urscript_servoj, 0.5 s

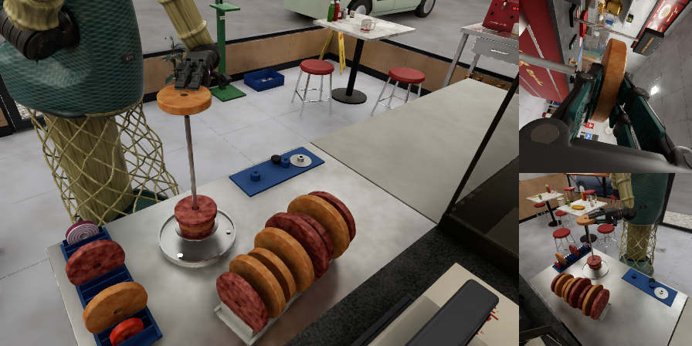R joints 145 2 19 126 -102 -97 67, 664 -299 432, 40 -92 -1, 1 -1 100, 20. Torso joints 686. Camera 1089 -872 744, -31 73 -60, 90 42 5
servoj([2.5366, 0.0281, 0.3234, 2.1998, -1.7869, -1.6904, 1.1719])
rq_move(210)
set_torso([0.686])

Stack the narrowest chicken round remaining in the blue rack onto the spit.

servoj([2.4476, -0.0260, 0.2882, 2.1897, -1.7804, -1.6791, 1.2651])
rq_move(225)
set_torso([0.684])
